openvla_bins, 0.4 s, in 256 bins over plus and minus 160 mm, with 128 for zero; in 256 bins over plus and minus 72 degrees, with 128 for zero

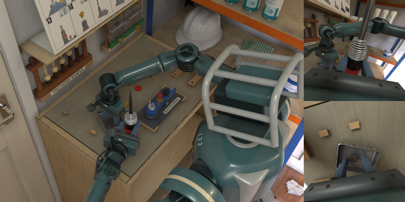R -165 73 1495, -4 65 76, -80 -47 37, 40. L -69 72 1267, 30 -65 69, 95 26 -17, 35. Base. Camera 2101, 4 -65 -76

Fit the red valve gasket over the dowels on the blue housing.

149 81 128 128 122 121 107 128 128 128 128 128 128 60 128 128 128
